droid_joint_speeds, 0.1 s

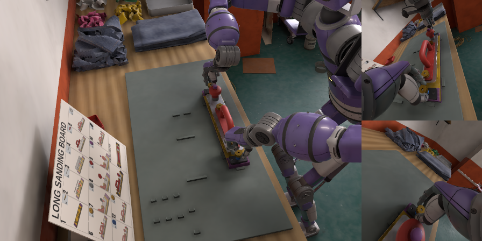R joints 125 36 -113 121 74 -107 165, 427 -185 64, 0 0 -100, 19 -98 0, 19, tips 15 30 125, 24 63 125, 6 64 125, -10 43 56. L joints 138 69 -129 123 91 -32 -10, 430 180 65, 0 0 -100, -51 86 0, 19, tips 16 -29 124, 24 -63 125, 6 -63 125, -10 -43 56. Torso joints 397. Base. Camera 695 855 915, -9 -71 -70, -98 19 -7

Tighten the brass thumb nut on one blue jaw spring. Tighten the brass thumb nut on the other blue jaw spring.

[0.21, 0.01, -0.21, 0.15, -0.09, 0.20, -0.18, 0.78, 0.000, 0.000, 0.000, 0.004, 0.013, 0.000, 0.000, 0.013, 0.000, 0.000, 0.000, 0.000, -0.03, 0.08, 0.11, 0.18, -0.64, -0.08, 0.93, 0.78, 0.002, 0.012, 0.001, -0.001, -0.017, 0.001, 0.000, -0.016, 0.000, 0.000, 0.000, 0.000, -0.008, 0.000, 0.000, 0.00]
